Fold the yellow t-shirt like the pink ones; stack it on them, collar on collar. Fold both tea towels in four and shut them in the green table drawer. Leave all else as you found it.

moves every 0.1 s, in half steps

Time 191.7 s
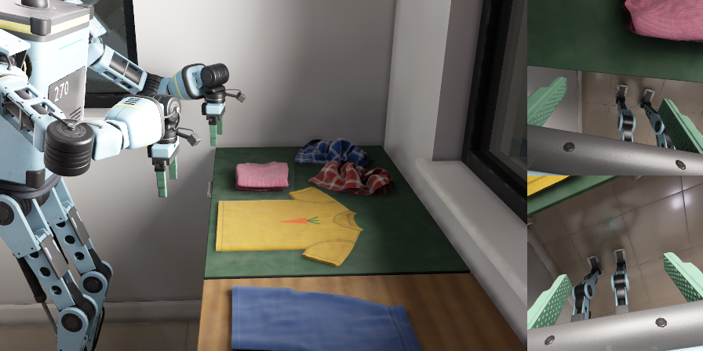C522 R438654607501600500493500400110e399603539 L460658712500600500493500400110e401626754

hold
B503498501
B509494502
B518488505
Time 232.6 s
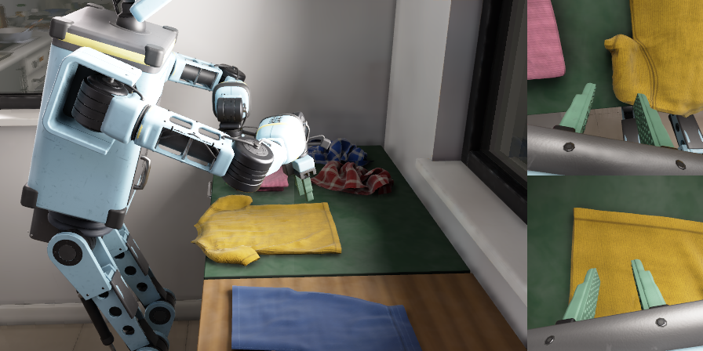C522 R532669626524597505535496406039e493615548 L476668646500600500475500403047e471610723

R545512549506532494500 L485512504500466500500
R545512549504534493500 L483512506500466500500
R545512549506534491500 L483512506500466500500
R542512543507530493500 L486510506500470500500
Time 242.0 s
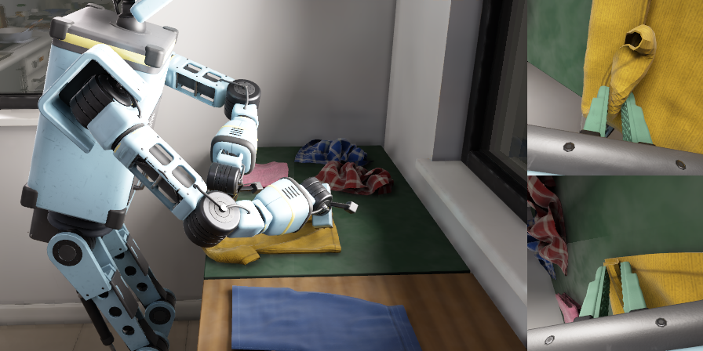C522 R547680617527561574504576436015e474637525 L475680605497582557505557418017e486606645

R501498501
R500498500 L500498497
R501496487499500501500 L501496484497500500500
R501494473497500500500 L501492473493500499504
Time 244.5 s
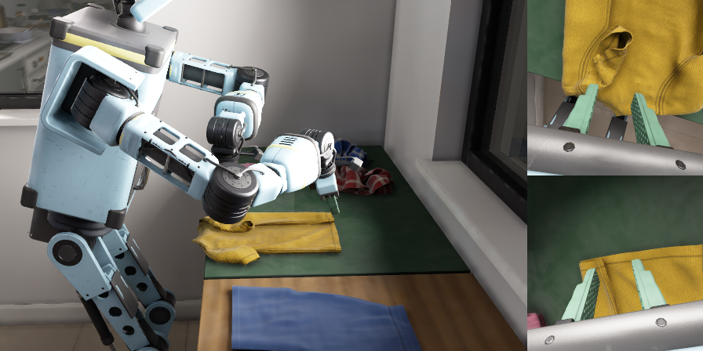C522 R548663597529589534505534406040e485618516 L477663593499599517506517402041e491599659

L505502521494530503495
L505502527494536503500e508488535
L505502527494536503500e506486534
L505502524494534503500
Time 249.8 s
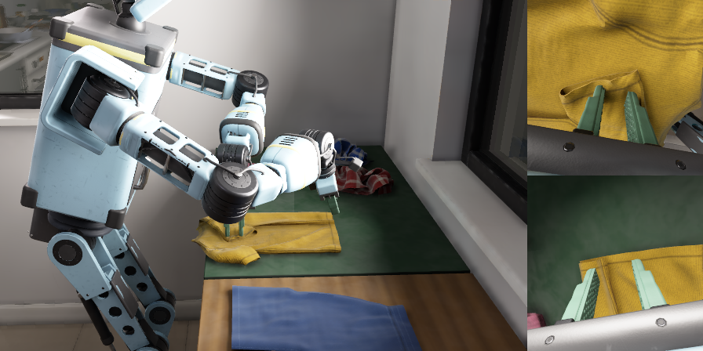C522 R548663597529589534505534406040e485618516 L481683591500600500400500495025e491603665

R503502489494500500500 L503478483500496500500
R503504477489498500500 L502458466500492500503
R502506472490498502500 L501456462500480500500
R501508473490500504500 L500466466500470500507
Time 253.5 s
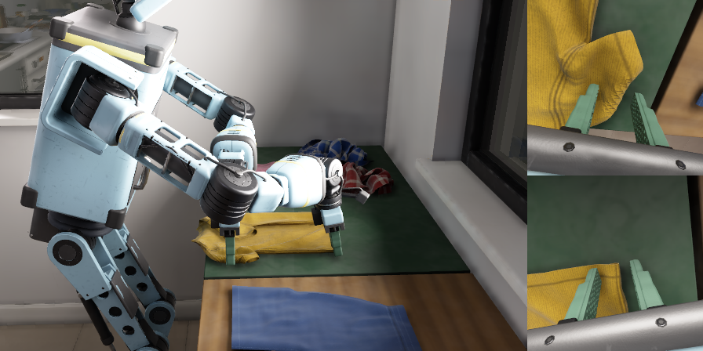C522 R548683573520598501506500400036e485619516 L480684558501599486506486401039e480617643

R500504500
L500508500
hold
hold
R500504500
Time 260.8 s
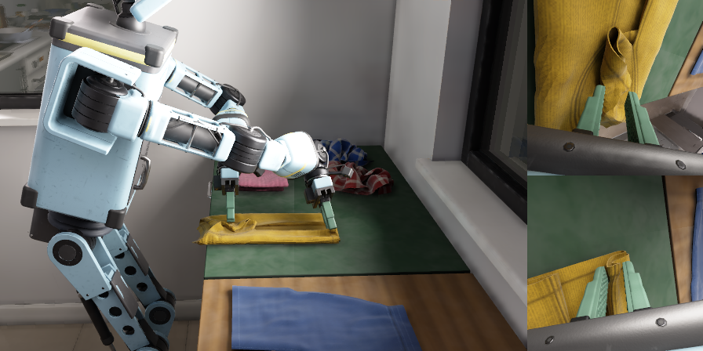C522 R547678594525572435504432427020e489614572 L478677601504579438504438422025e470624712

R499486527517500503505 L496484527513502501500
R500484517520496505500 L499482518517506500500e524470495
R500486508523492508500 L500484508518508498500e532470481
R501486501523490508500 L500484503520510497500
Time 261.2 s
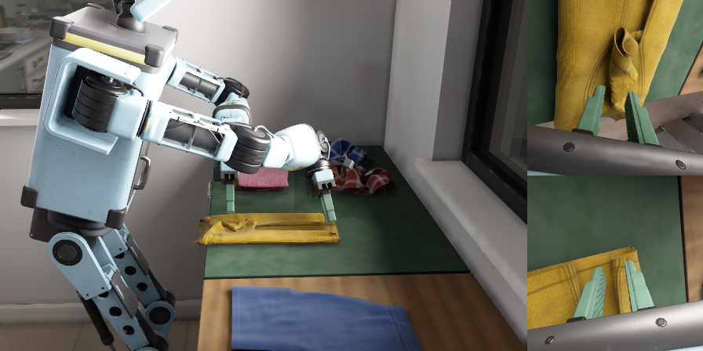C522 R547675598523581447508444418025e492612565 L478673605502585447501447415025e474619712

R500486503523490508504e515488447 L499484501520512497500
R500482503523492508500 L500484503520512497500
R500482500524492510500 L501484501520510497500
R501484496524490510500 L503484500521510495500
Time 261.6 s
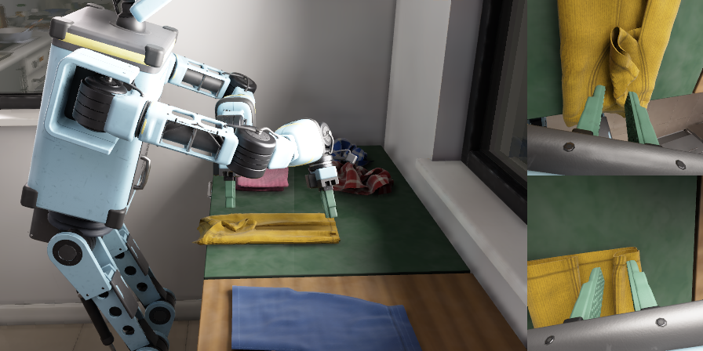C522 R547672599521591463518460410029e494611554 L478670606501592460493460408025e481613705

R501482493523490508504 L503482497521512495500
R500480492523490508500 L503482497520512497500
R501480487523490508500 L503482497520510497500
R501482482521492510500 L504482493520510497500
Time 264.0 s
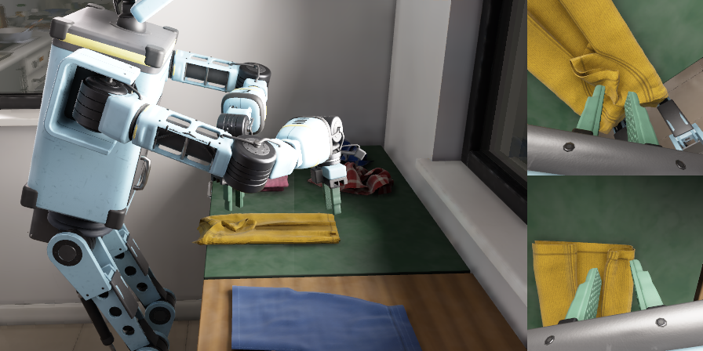C522 R547665594514599491531487406036e494610536 L481666595499600496423497436025e493599674

L504506484508534497500
L504508484504534499500e500490472
L504510484501534499500e500492477
L504512482501534499500
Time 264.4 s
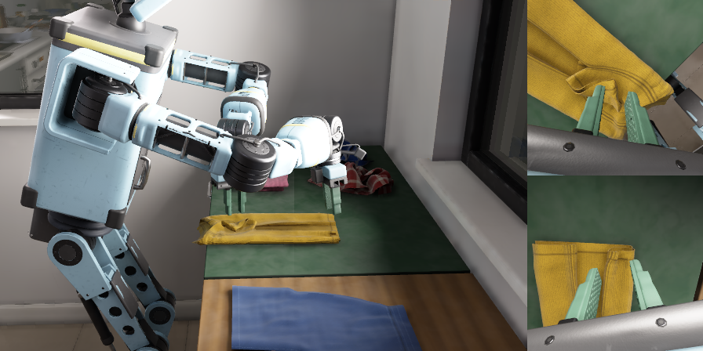C522 R547665594514599491531487406036e494610536 L482668591500600500409500458025e493597667

R500502500 L503516483500536500500
L503518483500536500500
L504522484500534500500
L503526489500532500500
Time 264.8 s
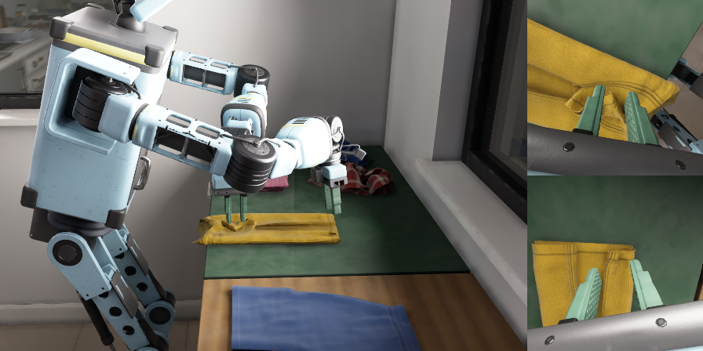C522 R547665594514599491531487406036e494610536 L482672588500600500401500483025e492598663

L501530493500530500500
L500540497500520500500
L501546501
L500532511e499510507
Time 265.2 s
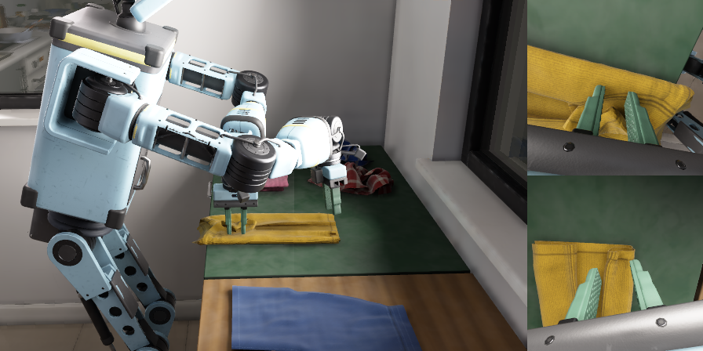C522 R547665594514599491531487406036e494610536 L482681588500600500400500495025e491603661

L499512521
L499502527
L498502525
L498500525
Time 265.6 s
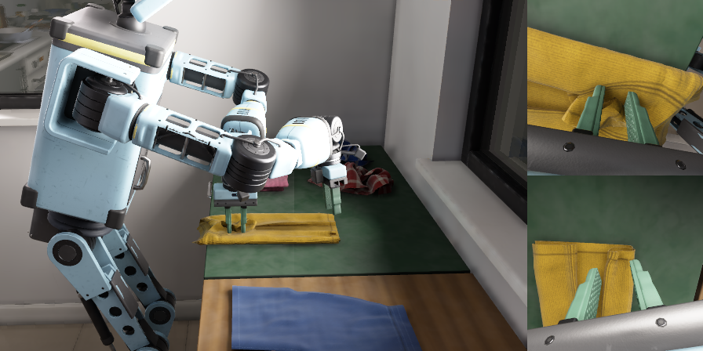C522 R547665594514599491531487406036e494610536 L482681593500600500400500495025e491602666

L499500527
L499500527
L499502527
L498502525
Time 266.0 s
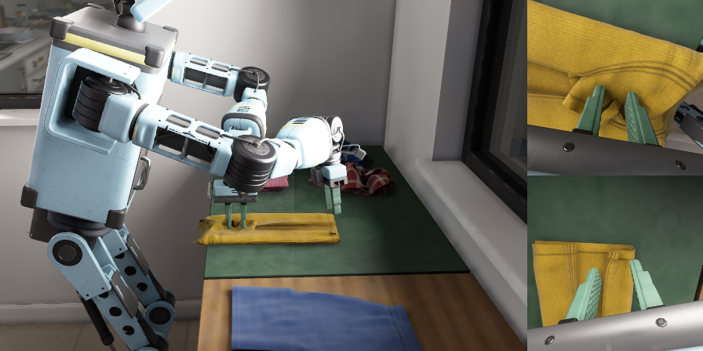C522 R547665594514599491531487406036e494610536 L482682599500600500400500495025e492602671

L499500527
L499500527
L499500527
L498502525
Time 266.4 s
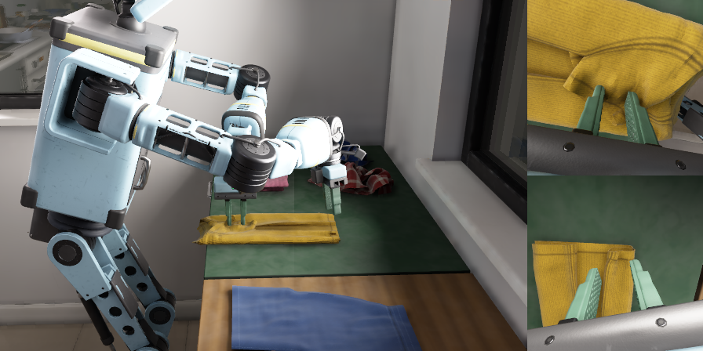C522 R547665594514599491531487406036e494610536 L482682605500600500400500495025e492602677

L498502525
L498502525e499492524
L496502527e499490524
L496502527
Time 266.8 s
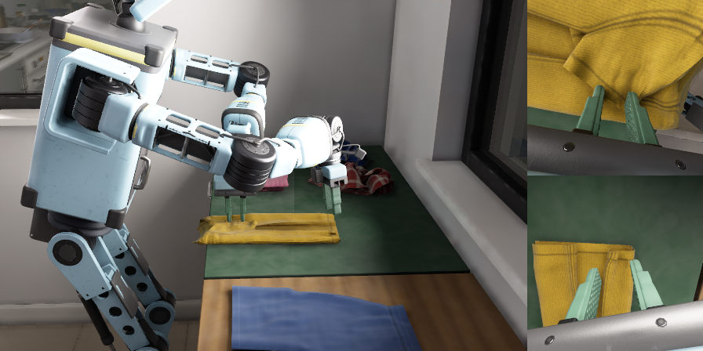C522 R547665594514599491531487406036e494610536 L481682609500600500400500495025e491600682

L496504524
L497502514
hold
L500500500
hold
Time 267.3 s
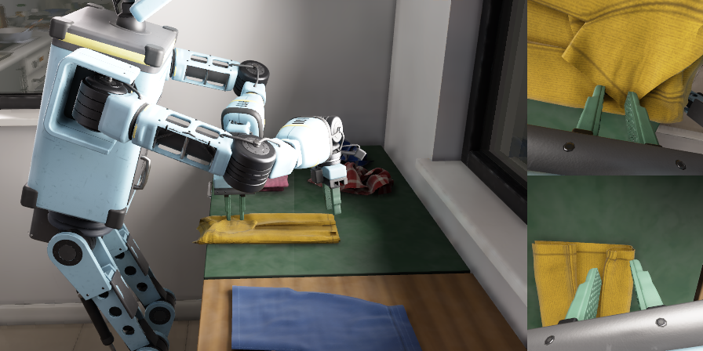C522 R547665594514599491531487406036e494610536 L481682613500600500400500495025e491600685

R500500500500498500500 L500496500
R501498496504486501500 L503476506
R501498490507472504500 L504454510
R500498486509466506500 L510454513497500500500
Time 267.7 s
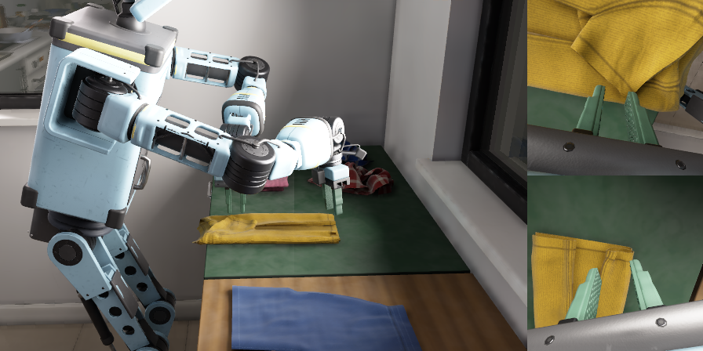C522 R547665593513599496544490411036e494610533 L481676614500600500400500495025e491597687

R500500486507464504500 L516466515494500500503
R501500484506464503500 L526472519494500500500
R503502483504464501500e497492472 L534476522494500500503
R504502482504466501500 L546478525493500499500
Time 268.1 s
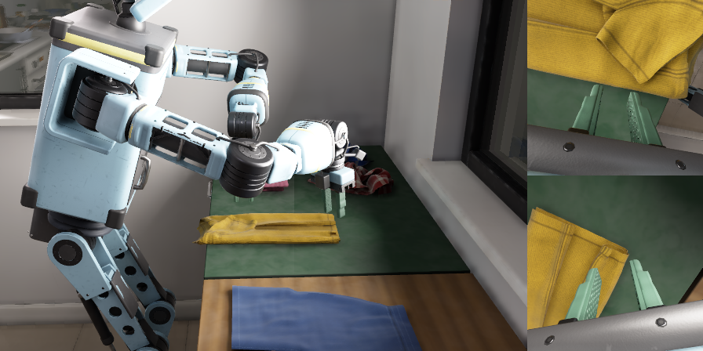C522 R548665589512599503567494426036e493609527 L488670619500600495400500495030e490593694

R504502482506464503500 L553480526493500499500
R503500486506464503500 L560482525492500500500e491482535
R503502486504464501503 L564486523492500500504e491484530
R501502487504466501500 L567488520493500499500
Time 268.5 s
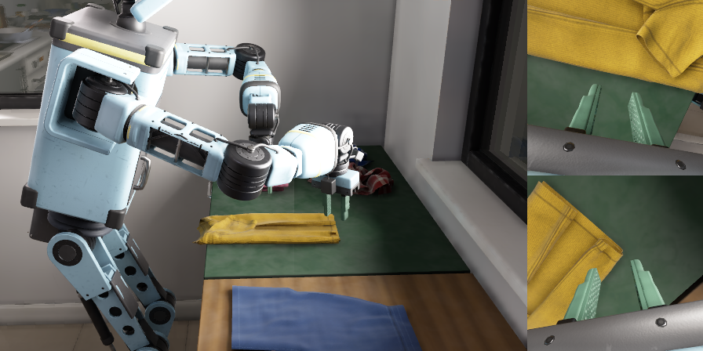C522 R548665586508599509584498446039e492609523 L501667624501599490400500495034e488589702

R501504490504466501500 L568492516494500500500
R501506496504466501500 L568498510494500500500
R503504500504466501500 L571498505
R501506501501468501500 L572500500
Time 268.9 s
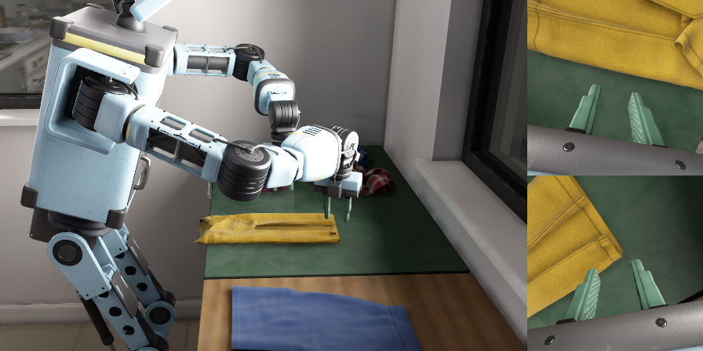C522 R549666585504599513595500469039e491609522 L516666626500599487400500495034e488590703

R501508504500470500500 L575504495499500499503e511502469
R500510508500472500500 L575506489
R500510511500474500500 L575508486
R500512511500476500500 L572512483
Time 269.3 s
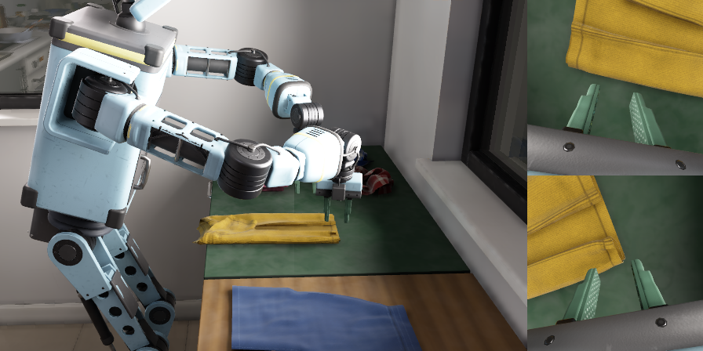C522 R549668587501599514599500489039e492609525 L532668623500599486400500495037e490592695

R500512511500478500500 L572512481
R500512514500478500500 L572512478
R499512516500478500500 L566516478
L542510485
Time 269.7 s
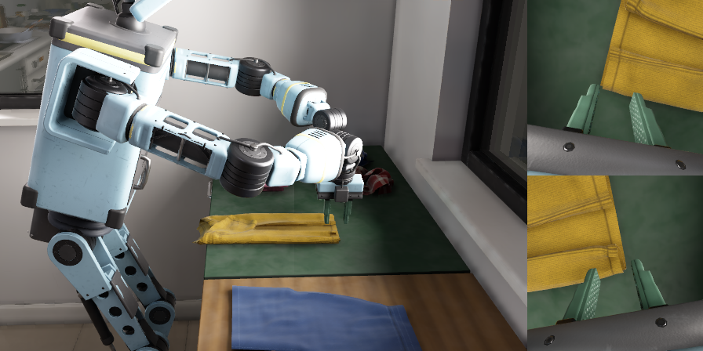C522 R549671590499599514600500505039e493610529 L546671619500599486400499495037e492596680

R500502503
hold
hold
L501500501
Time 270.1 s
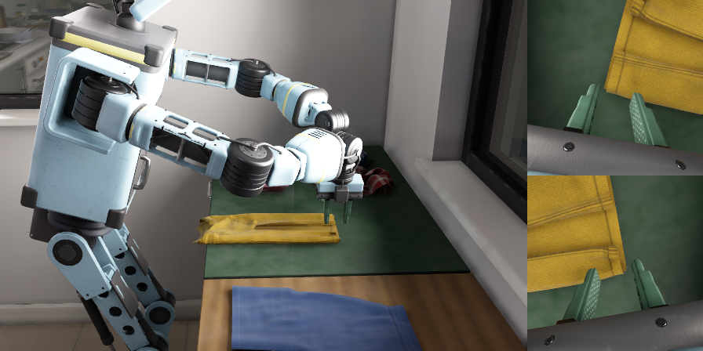C522 R549671590499599514600500505039e493610529 L547671619501599486400500495037e492597678

hold
R500506500 L501508501
R503518500 L501520501
R504528499 L501530499e500512489
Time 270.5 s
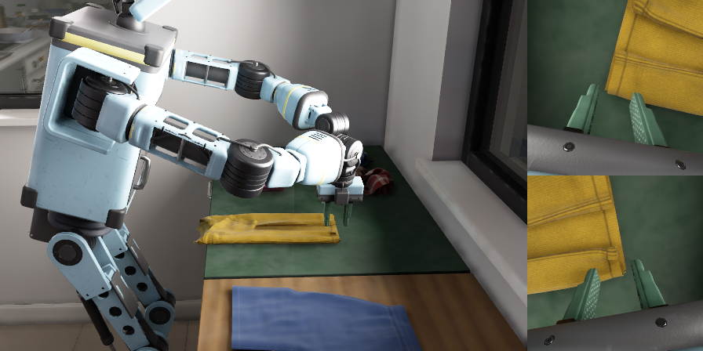C522 R549674590499599514600500505039e493611530 L547674619501599486400500495037e492598678

R504530496 L501532499e500512489
R503528497 L503532500
R501528499 L500532500
R499530501 L500532500
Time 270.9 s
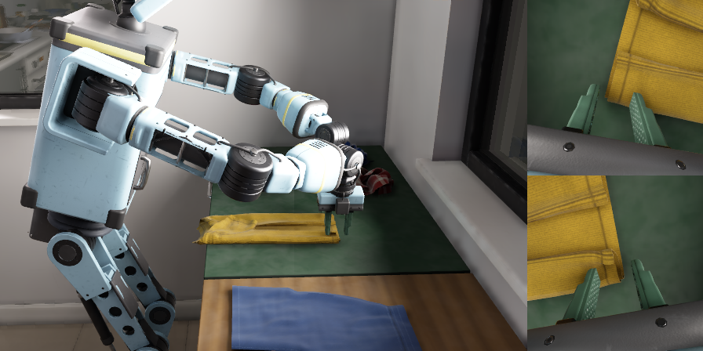C522 R549680589499599514600500505039e492613531 L547681619501599486400500495037e492601675

R499532501 L501532501
R500524500 L500526500
L500512500
hold
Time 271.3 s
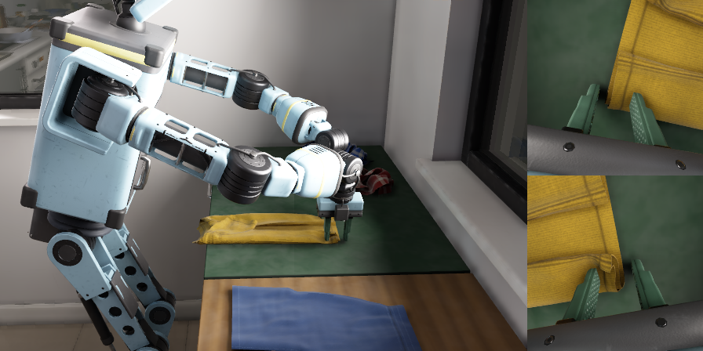C522 R549683590499599514600500505039e492615533 L547685619501599486400500495037e491604673

hold
hold
L500504500
L500506500
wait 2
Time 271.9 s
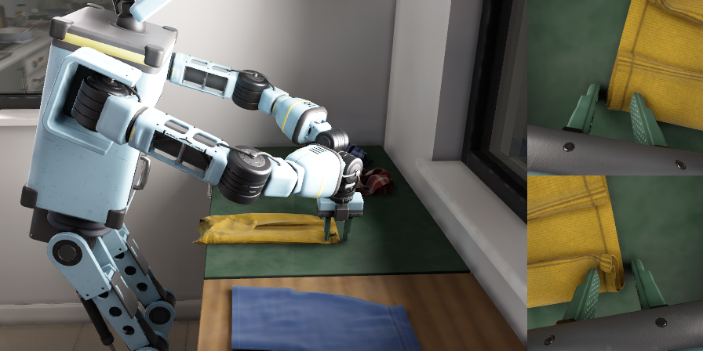C522 R549683590499599514600500505039e492615533 L547685619501599486400500495037e491604673

R499504499500500500493e501494496 L500504500500500500495
R497504500500500500488 L497504500500500500489
R496504499 L497504500
R496504499500500500483 L497504500500500500492
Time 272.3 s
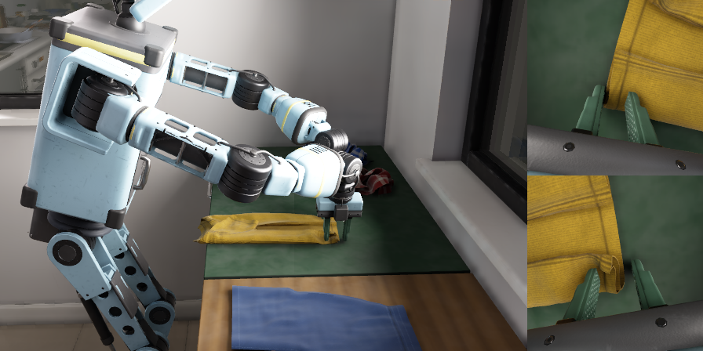C522 R549683590499599514600500505038e492614532 L547685619501599486400500495026e491604673

R496504499 L497504500
R496504499500500500478 L497504500500500500496
L496504501
R499504499499500499492 L497504500500500500495
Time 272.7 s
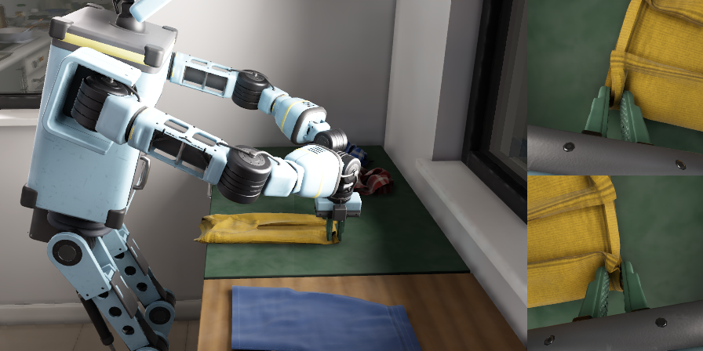C522 R548683590499599514600501505017e492615531 L546685618500599486400500495014e491604674

R496504499499500499492 L497504500
R496504499500500500497 L497504500501500499497
R496504499 L494504500
R496504499
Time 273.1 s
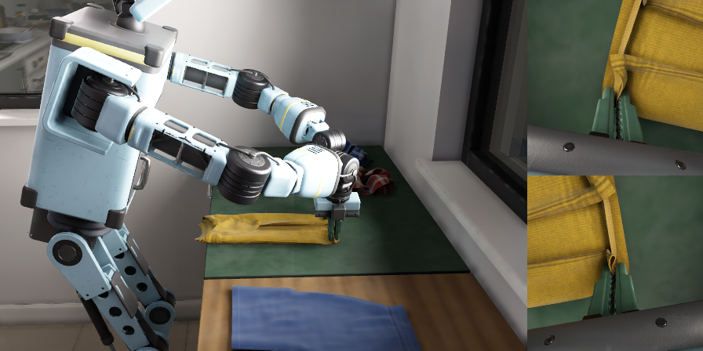C522 R547683589499599514600500505004e491615531 L545685618501599486400500495005e491604675

R494504500 L497504500
R494504500 L494504500
R496504499
hold
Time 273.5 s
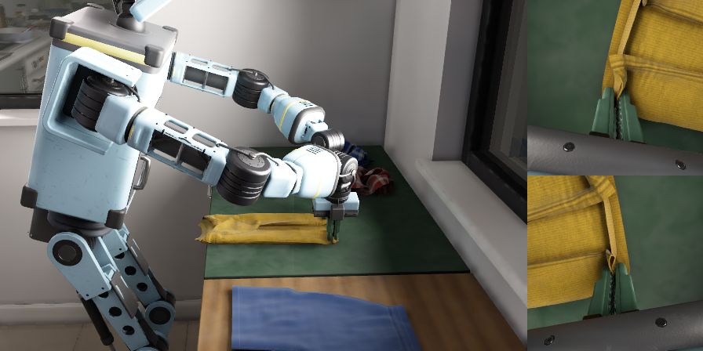C522 R547683590499599514600500505004e491615530 L544685618501599486400500495005e491604676

hold
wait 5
R507496498500500497500 L507494501500500497500
R514488500501500493500 L516484501498500493500
R520482500501500490500 L523478503498500490500
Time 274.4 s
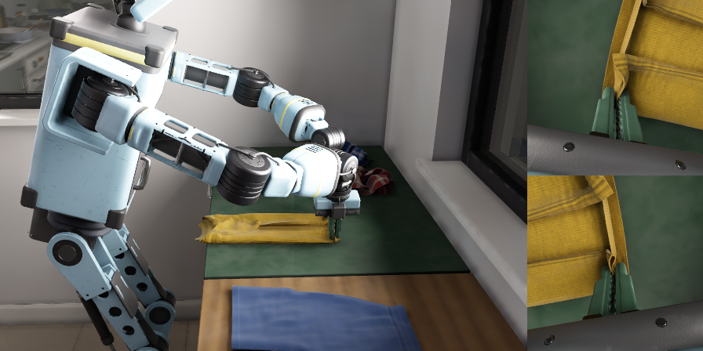C522 R549682590503599514600497505004e491614529 L547683619504599486400504495005e491603677

R524482501500500489500 L524478501501500490500
R527484501500500489500 L527482501503500489500
R530488501501500487500 L530488501501500487500e504484496
R533492501500500486500 L531492502500500486500
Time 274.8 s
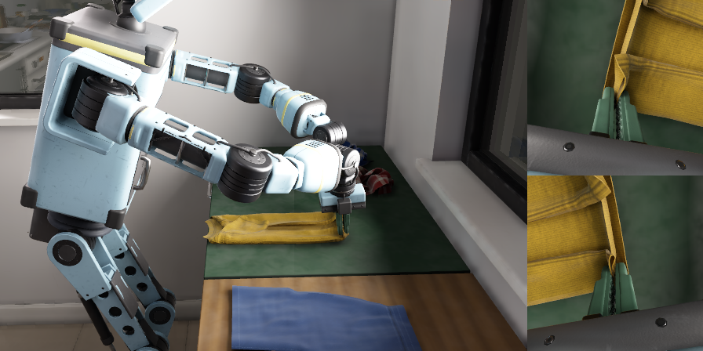C522 R555678590512598515599487505004e492613529 L553679619513598487401512495005e492600677

R531494502500500486500 L533492501501500484500
R533496504500500486500 L531494502501500484500
R530498501501500487500 L530496501501500487500
R520498500 L520500503
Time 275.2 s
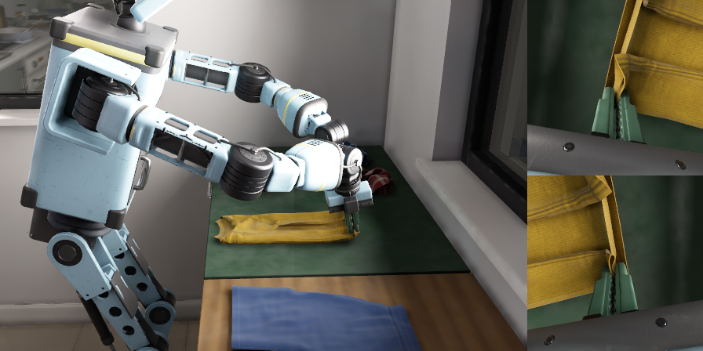C522 R561677590521597515597478505004e492612531 L559678619523597488403522495005e492599675

R506500500500500497500 L507502501500500497500
R501500501 L500500500
hold
hold
L500502500
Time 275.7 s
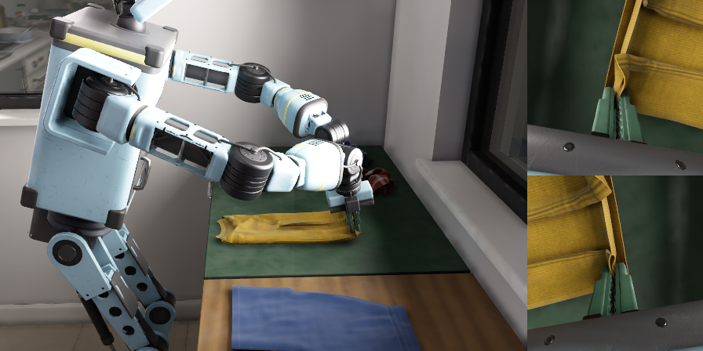C522 R562677590521597515597478505004e493612531 L559678619523596487403523495005e492599675

R499496499 L500498500
R494474500500500497500 L494476500
R489450500 L489450500500498497500
R482440499501500496500 L482438499500500494500
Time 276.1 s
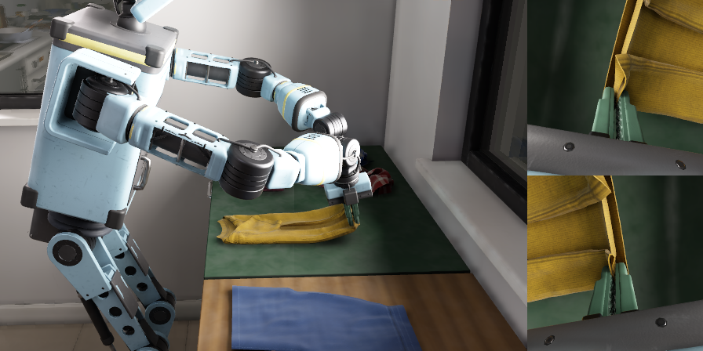C522 R560670590523596515597476505004e493610528 L558671619525596487403524495005e493596678

R475444500501500496500 L473444499
R469450498500500497500e498476465 L466450498500500497500e500458534
R460452498500500497500 L460452498500500497500
R453458496500500497500 L455458498500500497500
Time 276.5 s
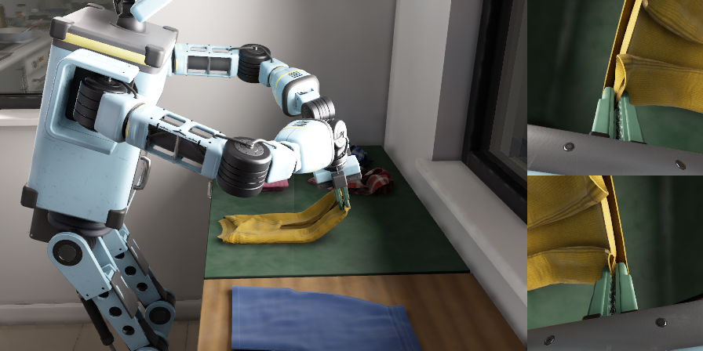C522 R552659590526595515596473505004e492606520 L550660619527595487404527495005e493587686

R449462498500500497500 L449464498500500497500
R449466498500500497500 L446466498500500497500
R446472498500500497500 L446470498
R443476498 L443478498501500499500
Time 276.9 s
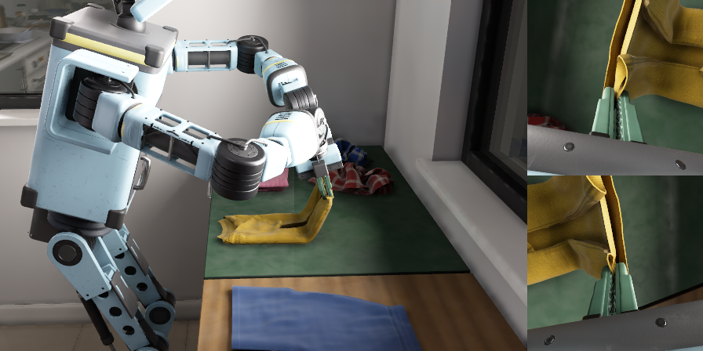C522 R541652589529595515595470505004e489604513 L539653618530595487405529495005e492582693

R441482498499500499500 L439482497501500496500e495476517
R439486497500500497500 L438486498
R439488497500500497500 L439488497500500497500
R438492498 L439492497
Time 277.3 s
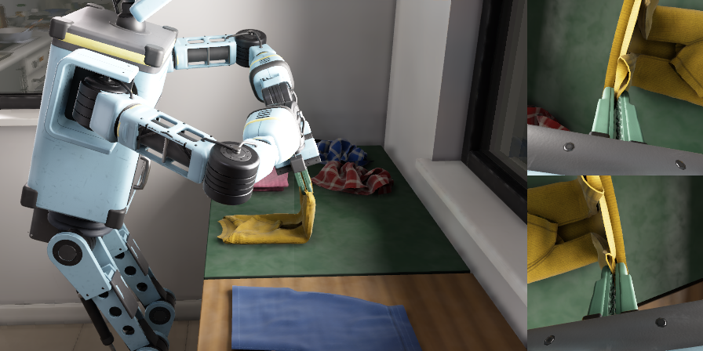C522 R528649589531594515595468505004e487604507 L526650618533594488405532495005e490578697

R438494498500498497500 L439494497501500499500
R438500498 L439500497500500497500
R436504497500500497500 L438504498500500497500e499496504
R439508497e491504489 L438508498501500499500e501498499
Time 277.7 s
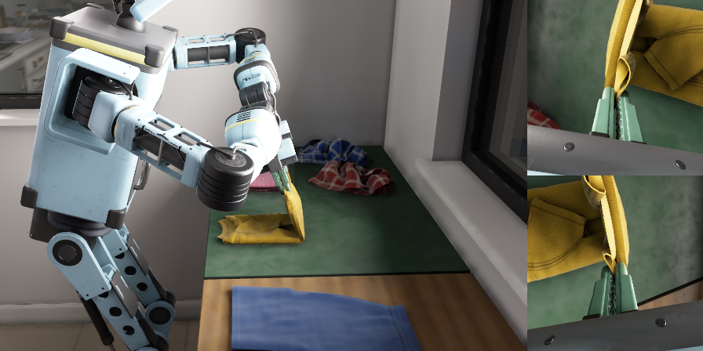C522 R514649588533593516594466505004e484605503 L512650617534593487406534495005e490577699

R439510497500500497500 L438512498503500497500e503504494
R441512498500500497500 L439516497e503510491
R441516498500500497500 L439518497500500497500e504512490
R442522497500500497500 L442522497500500497500
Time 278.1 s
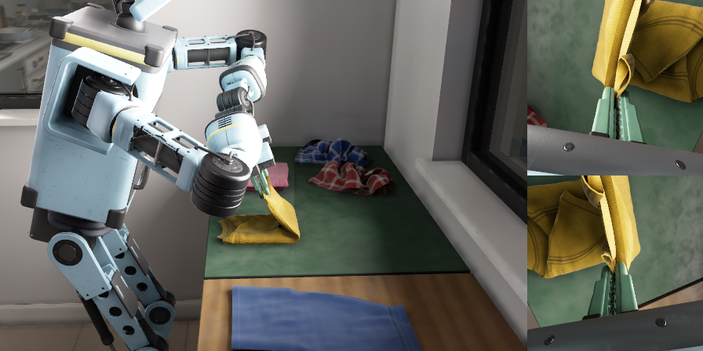C522 R501652588535592516593464505004e482607501 L499653617536592488407536495005e490579697

R443528498 L443530498
R446532498500500497500 L448532497500500497500
R449536498500500497500 L449536498501500496500
R453540496500500497500 L453542499501500496500
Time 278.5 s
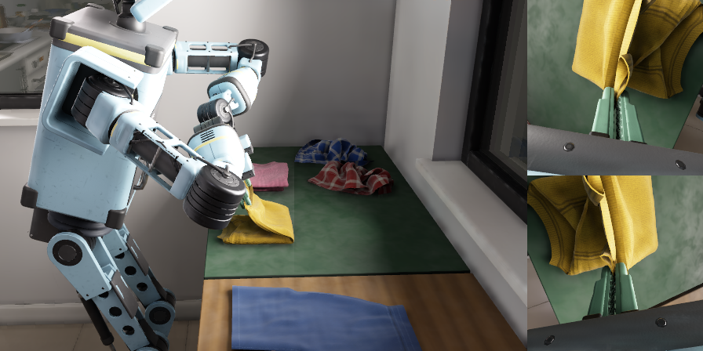C522 R490659587537592516592462505004e479614501 L488660616539591488408538495005e492585693

R458544498499500496500 L459546499
R465552499499500496500 L465552499500500497500
R472556500500500497500 L473556499501500496500e498542476
R479558499501500496500 L482558499501502496500e497542477
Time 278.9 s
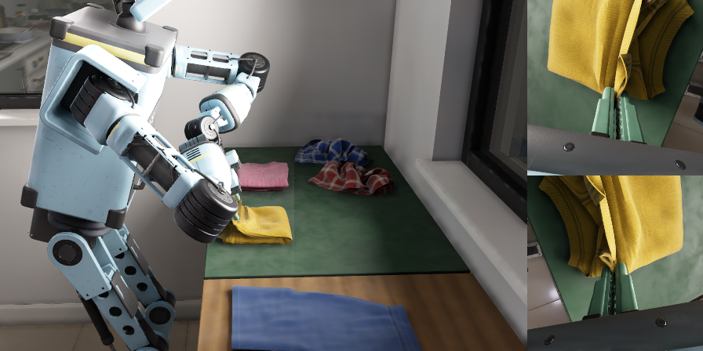C522 R483670587540590516591459505004e474621502 L481671616541590488409541495005e492595688

R486556497 L487556499501502496500e496540485
R493536499 L492536500500500497500e497528492
hold
R500502500
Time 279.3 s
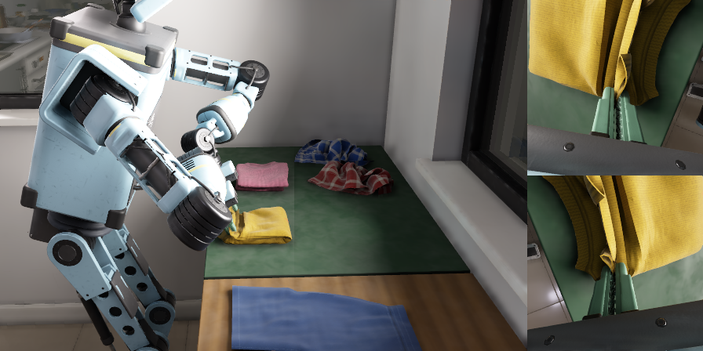C522 R481677587541590516591458505004e471625501 L479677616543590488410542495005e491601686

R500500500 L501500501
R500500500499500499500
R500500500499500499504 L500500500500500500503
R499500499500500500500
R497500500501500501506 L497500500500500503505
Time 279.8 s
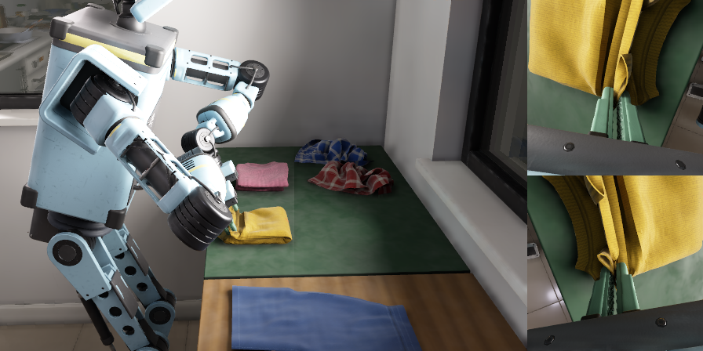C522 R481677587541590516591458505006e471625501 L479678616543590488410542495007e491600686

R497498500 L497500500
R497498500499500501507 L497498500500500500506
R497500500499500501500 L497498500500500500500
R494500500500500503500 L494500500500500503500
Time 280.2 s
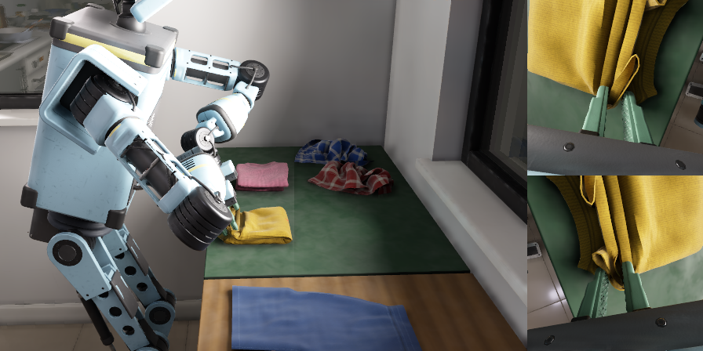C522 R480677587540590516591459505019e472625501 L479677616542590488409541495018e491600686

R482500499499500513500 L482500499499500513500
R469498498499500524500 L469498498497500523500
R466494498499500527500e507486498 L463496498498500528500
R467492499499500527500 L466494498498500528503
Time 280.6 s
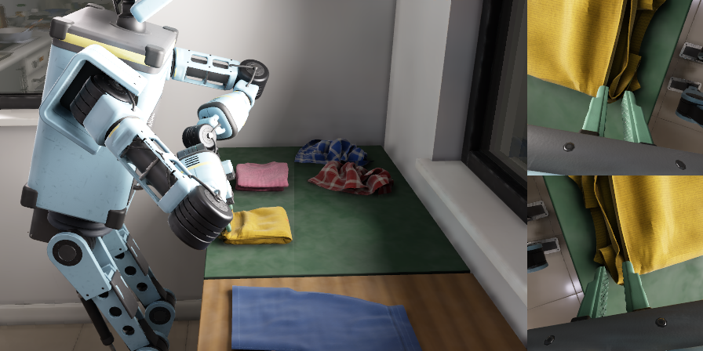C522 R475676586527595515596472505019e472624501 L473677615528595487404528495018e490600689

R470488499499500527500 L472490498499500527500
R476484499499500527504 L477484497499500527504
R487474499500500523500 L487472499499500524500
R497466500499500518504 L496464499499500518500
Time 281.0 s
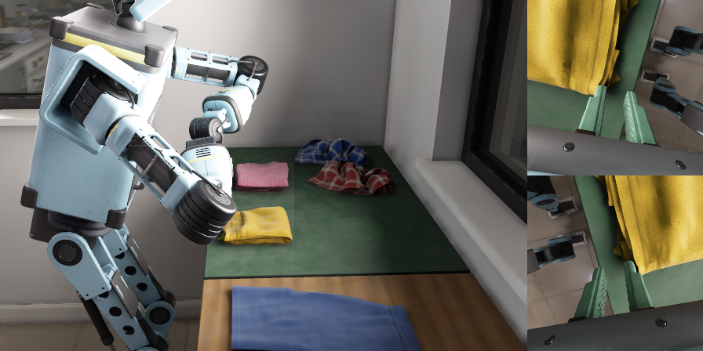C522 R470672586509599515599490505023e474621501 L468673615510599487401509495023e490597692

R504460501499500513500 L503460500499500513500
R507460501499500510500 L506460500499500510504
R516464501500500508500 L513464501500500508500e503468511
R523468503500500506503 L521468501e502468510
